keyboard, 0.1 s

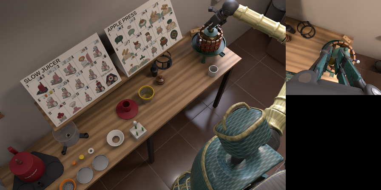R 354 1247 1208, -29 90 33, 76 0 65, 19. Base. Camera 2323, -5 87 50, 100 5 0

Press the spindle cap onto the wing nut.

> d8 w12 x11
